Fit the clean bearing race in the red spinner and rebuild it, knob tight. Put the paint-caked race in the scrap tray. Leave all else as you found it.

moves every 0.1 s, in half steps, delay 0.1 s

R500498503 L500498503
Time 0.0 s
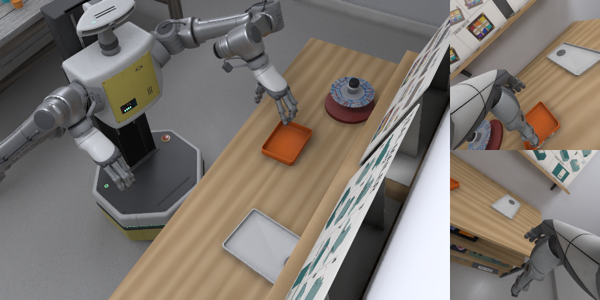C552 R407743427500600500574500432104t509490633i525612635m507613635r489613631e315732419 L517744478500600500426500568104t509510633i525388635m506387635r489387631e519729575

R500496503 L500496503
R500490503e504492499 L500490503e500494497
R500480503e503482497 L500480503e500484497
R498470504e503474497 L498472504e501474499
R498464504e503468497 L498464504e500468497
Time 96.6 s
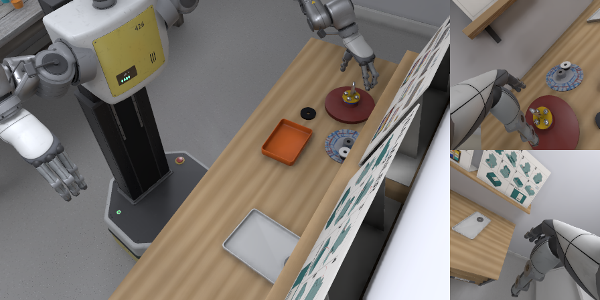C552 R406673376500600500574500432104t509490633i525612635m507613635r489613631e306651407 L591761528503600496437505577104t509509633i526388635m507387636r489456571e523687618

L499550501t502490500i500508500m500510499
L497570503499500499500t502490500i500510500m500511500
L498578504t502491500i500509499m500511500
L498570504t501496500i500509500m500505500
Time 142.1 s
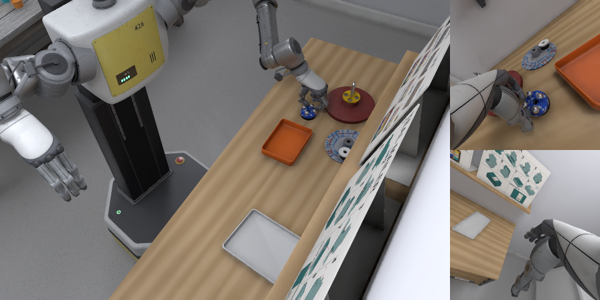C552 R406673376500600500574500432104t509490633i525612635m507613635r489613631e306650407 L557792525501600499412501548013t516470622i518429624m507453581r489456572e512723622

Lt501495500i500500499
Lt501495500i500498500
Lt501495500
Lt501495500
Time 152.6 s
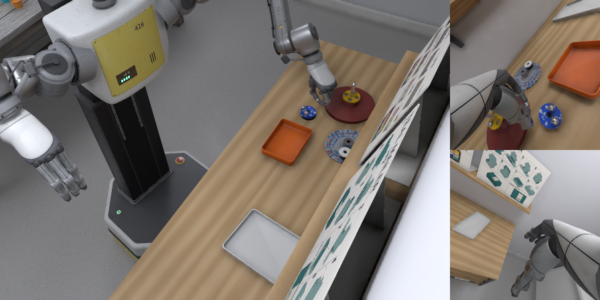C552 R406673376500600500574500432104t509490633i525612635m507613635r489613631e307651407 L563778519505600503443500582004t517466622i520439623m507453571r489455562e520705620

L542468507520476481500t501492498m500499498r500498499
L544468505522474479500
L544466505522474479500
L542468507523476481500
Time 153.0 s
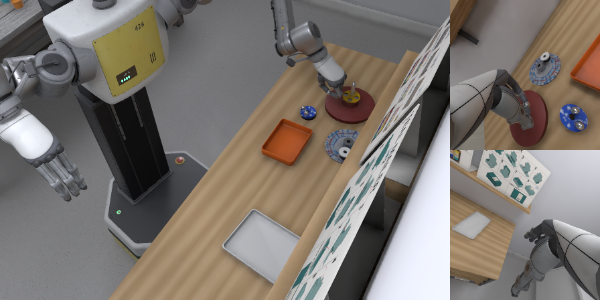C552 R406673376500600500574500432104t509490633i525612635m507613635r489613631e307651407 L571771521514597517431498572004t517466622i520439623m507452568r489454561e524708615

L542472507523476481500
L545474507522474479500
L548478507522474479500
L545494507522476482500
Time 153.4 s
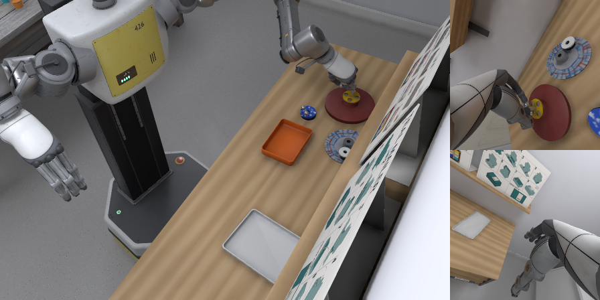C552 R406673376500600500574500432104t509490633i525612635m507613635r489613631e306651407 L582764523523590538417498556004t517466622i520439623m507452568r489453560e529713605

L538516505520480484500
L521548502e507536463
L506570500504498496500e496540479
L499570501e492536488
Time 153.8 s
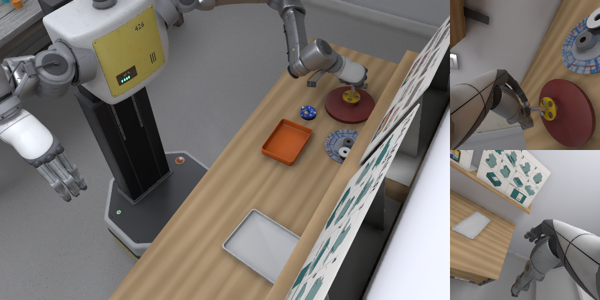C552 R406673376500600500574500432104t509490633i525612635m507613635r489613631e306651407 L590767524526582552410501544004t517466622i520439623m507452568r489453560e532719596

L497558503e492530491
L499540501e495522494
L499528501e496516496
L499514501
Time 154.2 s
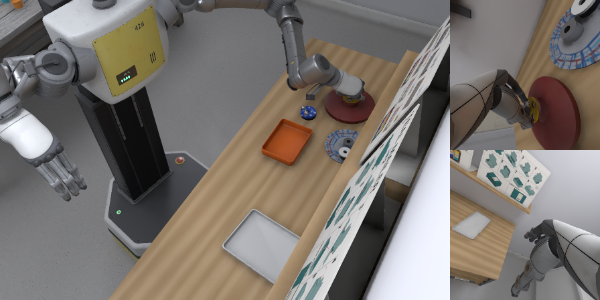C552 R406673376500600500574500432104t509490633i525612635m507613635r489613631e306650408 L590779525526581552410501544004t517466622i520439623m507452568r489453560e531725594

hold
hold
hold
L503498500
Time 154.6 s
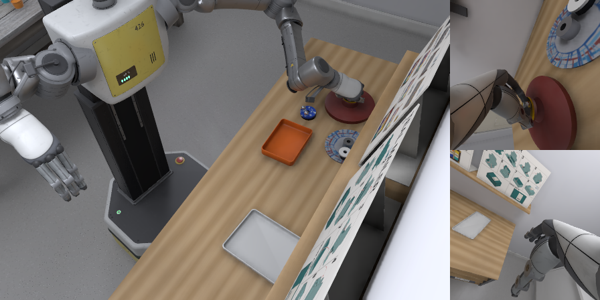C552 R406673376500600500574500432104t509490633i525612635m507613635r489613631e306650408 L590782525526581552410501544004t517466622i520439623m507452568r489453560e530726594

L506498497
hold
hold
hold
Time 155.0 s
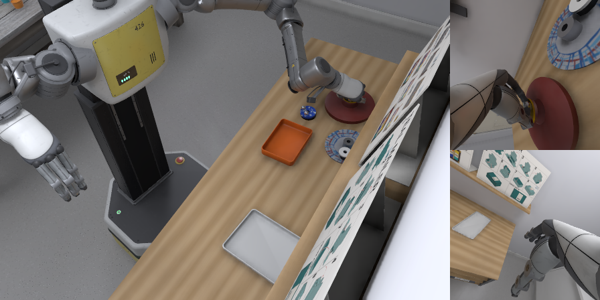C552 R406673376500600500574500432104t509490633i525612635m507613635r489613631e306650408 L591782524526581552410501544004t517466622i520439623m507452568r489453560e530726593

Lt501494498i501506497
Lt500498499i500502499
Lt500501500i500499500
hold
Lt500501500i500499500
Lt500501500
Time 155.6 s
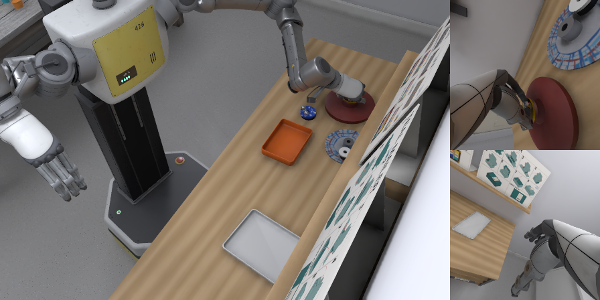C552 R406673376500600500574500432104t509490633i525612635m507613635r489613631e306650408 L591782524527581552410501544006t517467622i519437624m507452568r489453560e530726594

Lt500503500i500497500
Lt499505500i499492500m500501503r500501503
Lm500501506r500503506
Lt500502500i499494500m500500506r500503507
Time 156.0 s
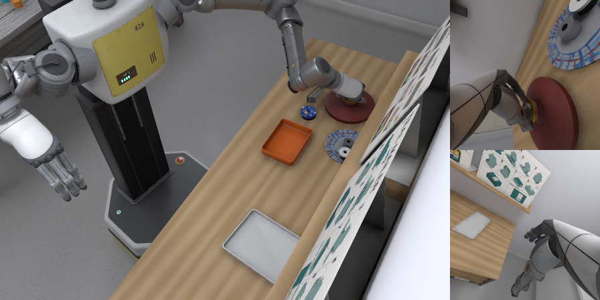C552 R406673376500600500574500432104t509490633i525612635m507613635r489613631e306650408 L591782524527581552410501544011t516470622i519434624m507452569r489453561e530726594

Lt500499500i499498500m500500507r500502507
Lm499500506
L499492501r500500503
L499472501m500500503r500500502
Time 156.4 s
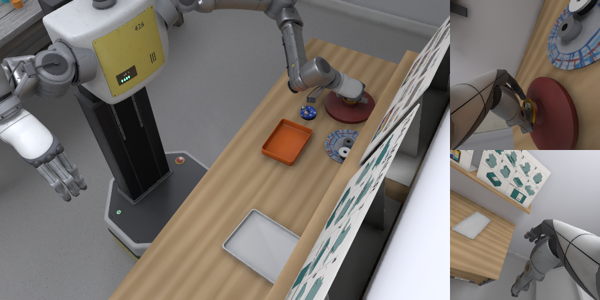C552 R406673376500600500574500432104t509490633i525612635m507613635r489613631e306650408 L591782524527581552410501544014t516471622i518429624m507453577r489457569e530726594

L499450501
L499424501m500500501
L497410503
L487426501498510504500
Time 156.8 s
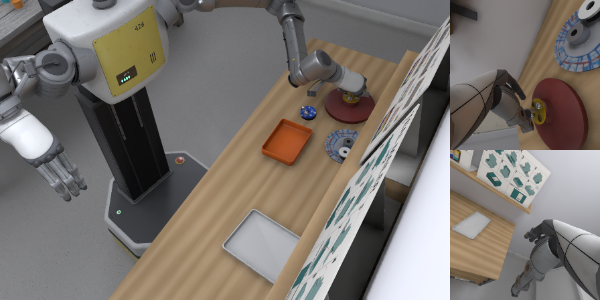C552 R406673376500600500574500432104t509490633i525612635m507613635r489613631e306650408 L591772524527581552410501544014t516471622i518428624m507453580r489457571e532722595

L477454502497522508500e499452531
L473478503495530513500
L470492503495534515500
L467502503495534515500
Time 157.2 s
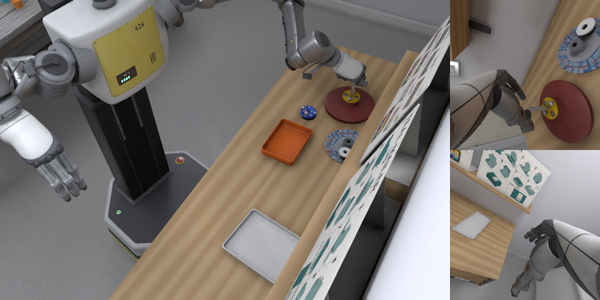C552 R406673376500600500574500432104t509490633i525612635m507613635r489613631e306651407 L587761524529583547417498556014t516471622i518428624m507453580r489457571e531712601

L466506505494534517500
L465510503494536517500
L463512505492536515500
L467512503492534515500
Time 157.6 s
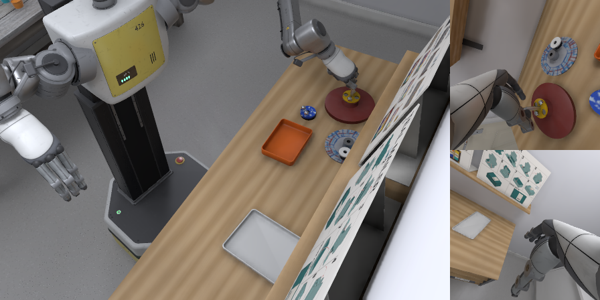C552 R406673376500600500574500432104t509490633i525612635m507613635r489613631e306651407 L580763524530588536435491575014t516471622i518428624m507453580r489457571e528704610

L473514503494534517500
L473516503494536517500
L472518505494536517500
L470520503492534515500
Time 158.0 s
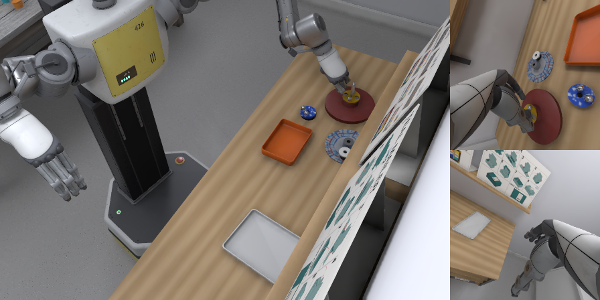C552 R406673376500600500574500432104t509490633i525612635m507613635r489613631e306651407 L574766524528593525457488590014t516471622i518428624m507453580r489457571e524695616

L470522503492534515500
L470522503495534515500
L469520502495534515500
L469520502494536517500
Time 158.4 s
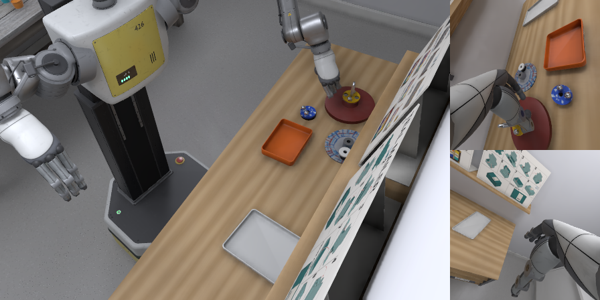C552 R406673376500600500574500432104t509490633i525612635m507613635r489613631e307651407 L568771524523596515483489598014t516471622i518428624m507453580r489457571e523689618

L469520502494536517500
L470520503495534515500
L470520503495534515500
L469520502495536515500
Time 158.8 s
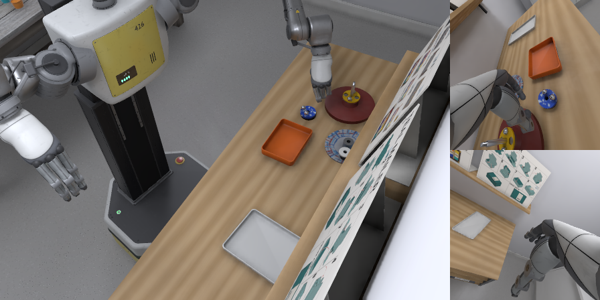C552 R406673376500600500574500432104t509490633i525612635m507613635r489613631e307651407 L562775524515599507506492599014t516471622i518428624m507453580r489457571e524687617

L469520502495534515500
L476518501495532515500
L482514501497528514500
L484512501497522511500
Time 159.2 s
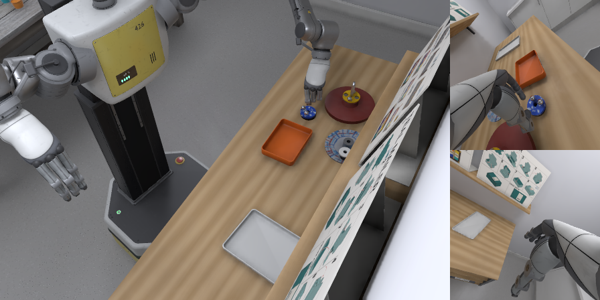C552 R406673376500600500574500432104t509490633i525612635m507613635r489613631e307651407 L555780524505600500534498594014t516471622i518428624m507453580r489457571e525691615

L486514500498516507500
L487520501500510503500
L489522503
L494514503
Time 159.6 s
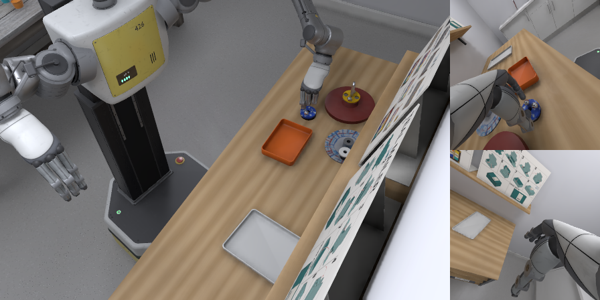C552 R406673376500600500574500432104t509490633i525612635m507613635r489613631e306651407 L552784523499600498546502589014t516471622i518428624m507453580r489457571e527697613

L496504501
L497500500
hold
L499500501
L494512500
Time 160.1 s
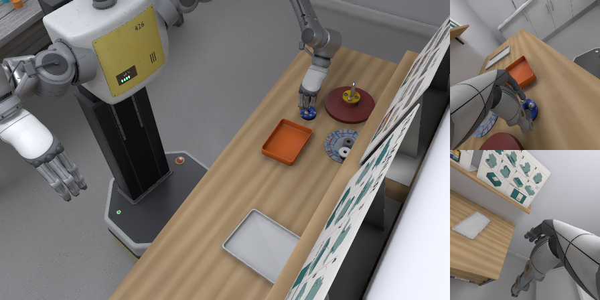C552 R406673376500600500574500432104t509490633i525612635m507613635r489613631e306651407 L551786524499600499546502589014t516471622i518428624m507453580r489457571e527698613

L489526497
L490528498
L496520501
L499510501
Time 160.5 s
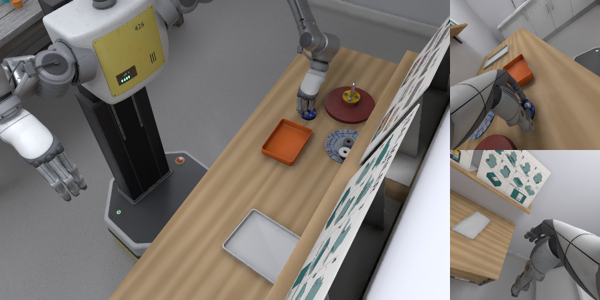C552 R406673376500600500574500432104t509490633i525612635m507613635r489613631e306651407 L550790523499600499546502589014t516471622i518428624m507453580r489457571e527701612

hold
hold
Lt500499500i500501500
L499498501t501496500i501505500
hold
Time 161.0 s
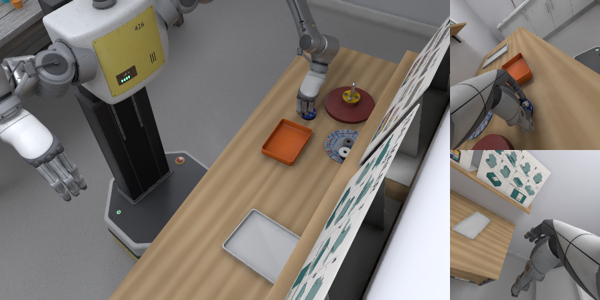C552 R406673376500600500574500432104t509490633i525612635m507613635r489613631e306651407 L550792523499600499546502589014t516471622i518429624m507453580r489457571e527702612

Lt501496500i501505500
L499498501t501496500i500505500
Lt501496500i500505500
Lt501496500i500505500
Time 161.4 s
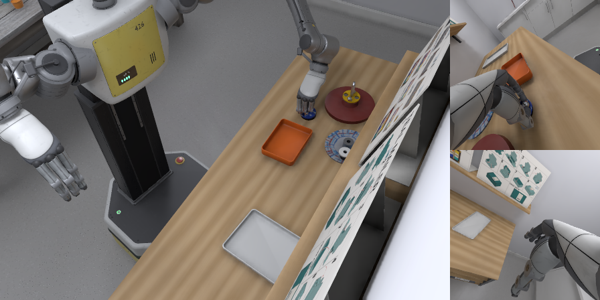C552 R406673376500600500574500432104t509490633i525612635m507613635r489613631e306651407 L550792523499600499546502589006t517466622i519434624m507453580r489457571e527702612

L499498501t500499500i500502499
Lt500496499i501505498m500500499r500500498
Lt500493498i501508496m500500496r500500497
Lt500492497i501508496r500500497
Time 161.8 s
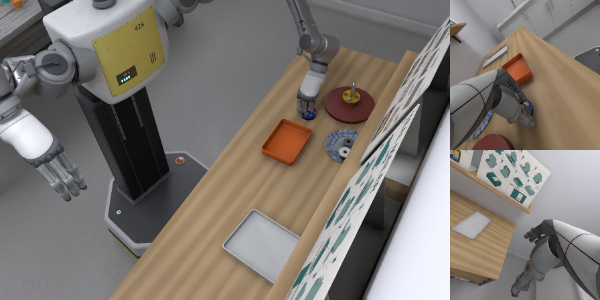C552 R406673376500600500574500432104t509490633i525612635m507613635r489613631e306651407 L550792523499600499546502589004t517465622i519436624m507453580r489456571e527702612

Lt501490497i502509496m500500497r500500497
L499494501t501491497m500500497r500500497
L499480501t501491497m500500497r500500497
L503462500t501491497i501509496m500500497r500500497e503472500
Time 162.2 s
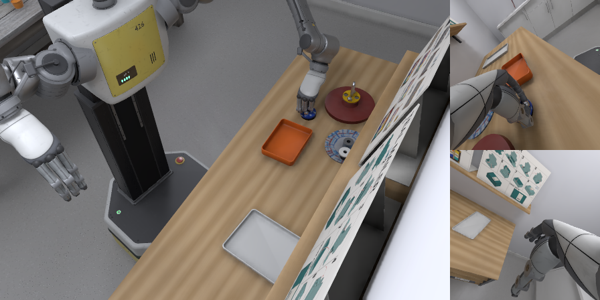C552 R406673376500600500574500432104t509490633i525612635m507613635r489613631e306651407 L550791523499600499546502589003t517464622i520437624m507453575r489456567e527702612

L521446502500498500500t501491497m500500497r500499497
L542436504
L568436505499498501500t501491497m500500497r500499497
L586438507
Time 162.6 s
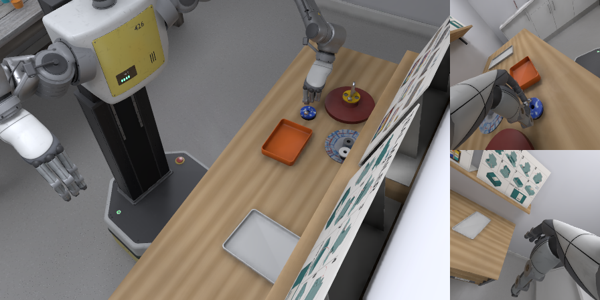C552 R406673376500600500574500432104t509490633i525612635m507613635r489613631e306650407 L556780524499600498545502589003t517464622i519437623m507453571r489455563e527695612

L593442505500498500500t501491497m500499497r500499498
L595442507
L596446506500498500500
L597456507t501491497m500499499r500499499
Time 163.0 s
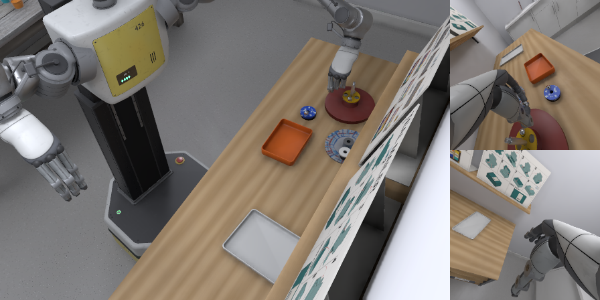C552 R406673376500600500574500432104t509490633i525612635m507613635r489613631e306650407 L577767525499600498544502590003t517464622i519437623m507452568r489454561e531696607

L596482506501498499500
L588512505
L554546504501498499500e523532443
L518568502e508534468
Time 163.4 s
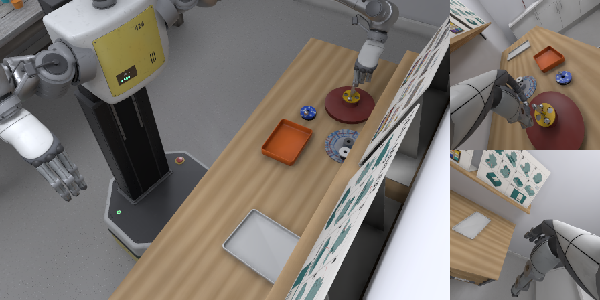C552 R406673376500600500574500432104t509490633i525612635m507613635r489613631e306650408 L596766526498600497543503590004t517464622i519437623m507451567r489454560e537702594

L500570503e502534482
L496558501e499532484
L497542503
L497528500
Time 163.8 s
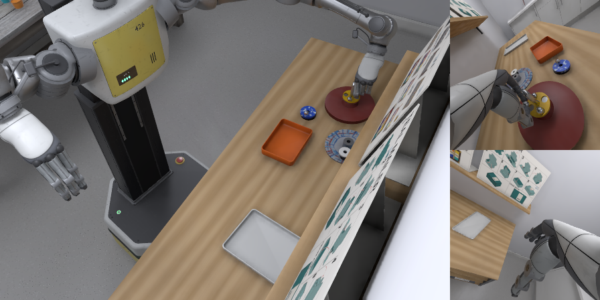C552 R406673376500600500574500432104t509490633i525612635m507613635r489613631e306651408 L597780526498600498543503590004t517464622i519437623m507451567r489454560e538709589

L499514501
hold
hold
hold
Lt501493498i501506497
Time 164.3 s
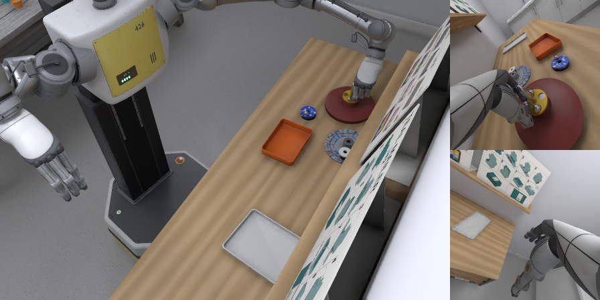C552 R406673376500600500574500432104t509490633i525612635m507613635r489613631e306651408 L597783526499600498542502591004t517464622i519437623m507451567r489454560e538711588

Lt500498499i500502499
Lt500501500i500499500
hold
Lt500501500i500499500
Li500499500
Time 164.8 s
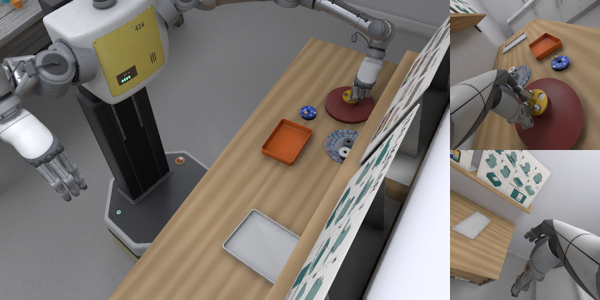C552 R406673376500600500574500432104t509490633i525612635m507613635r489613631e306651408 L597783526499600498542502591006t517465622i519436624m507451567r489454560e538711588

Lt500503500i500497500
Lt499506500i499492500m500501504r500501503
L497498500t499505500i499493500m500502507r500501506
Lt500502500i499496500m500501509r500501507
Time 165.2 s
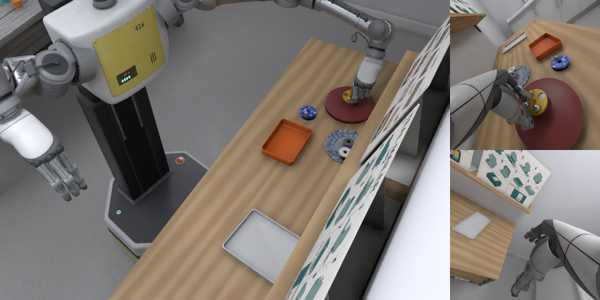C552 R406673376500600500574500432104t509490633i525612635m507613635r489613631e306651408 L597783526499600498542502591010t517468622i519432624m507452568r489454560e538711588

Lm500501508r500501506
L499496501r500501505
L499492501m500500503r500501504
L499472501
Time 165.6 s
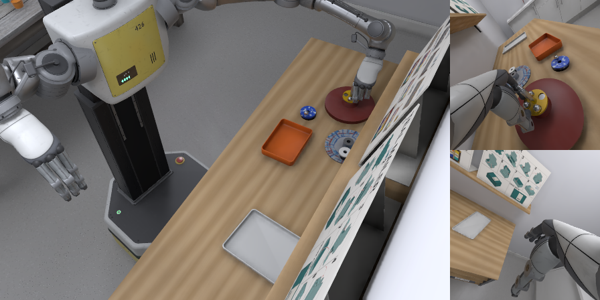C552 R406673376500600500574500432104t509490633i525612635m507613635r489613631e306651408 L597783526499600498542502590014t516470622i518428624m507454578r489456569e538711588

L497448500m500499501r500501501
L497420500
L490406498500498500500m500500501
L459424495500488500500e484448550
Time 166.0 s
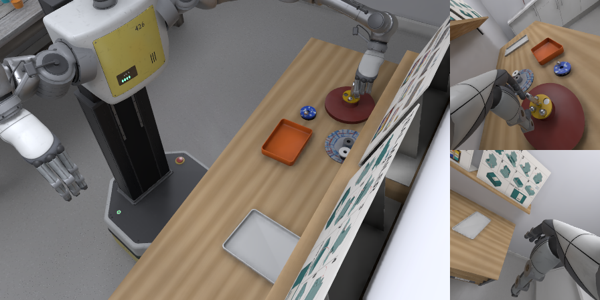C552 R406673376500600500574500432104t509490633i525612635m507613635r489613631e306651408 L597773526499600498542502590014t516470622i518428624m507453580r489457571e538706591

Re504504493 L424460487500478500500e470444576
L401498483500472500500
L393528483499472501500
L397548481499472501500
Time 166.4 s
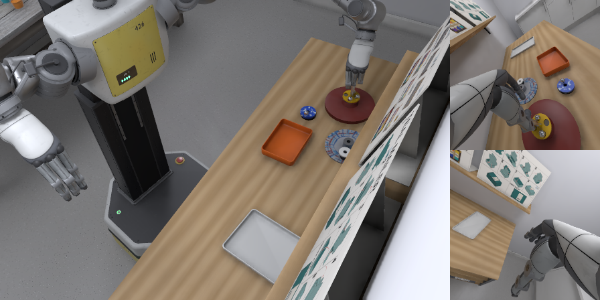C552 R406673376500600500574500432104t509490633i525612635m507613635r489613631e306651408 L586763524500600499532501595014t516470622i518428624m507453580r489457571e532695604

L404562483499474501500
L413562483497476500500
L421558486497478500500
L435546490497482500500
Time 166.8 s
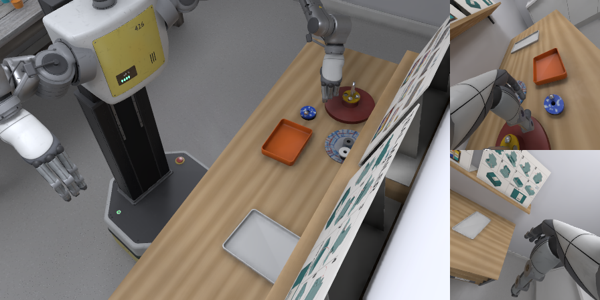C552 R406673376500600500574500432104t509490633i525612635m507613635r489613631e307651407 L564775520500600499511501599014t516470622i518428624m507453580r489457571e527690613

L451538492499486501500
L469532493499492501500
L480528497
L492518500
